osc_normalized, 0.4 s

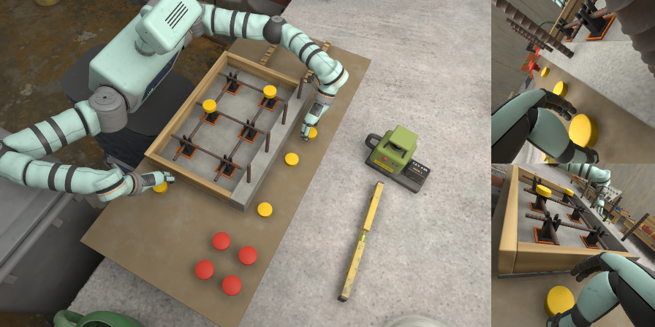R 390 -320 242, -19 19 -96, 71 70 0, 65, tips 13 1 104, 18 79 105, 3 78 105. L 722 92 221, 14 -1 -99, 13 99 0, 58, tips 13 -4 105, 17 -75 106, 4 -73 105. Base. Camera 843 -592 1217, -22 41 -88, 88 48 0

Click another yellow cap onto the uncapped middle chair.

[0.000, 0.000, 0.000, 0.000, 0.000, 0.000, -0.63, 0.000, 0.000, 0.000, 0.000, 0.000, 0.000, 0.000, 0.000, 0.000, 0.000, 0.002, -0.038, 0.000, 0.000, 0.000, -0.12, 0.001, -0.026, 0.000, 0.000, 0.030, 0.000, 0.000, 0.034, 0.000, 0.000, 0.000, 0.000]
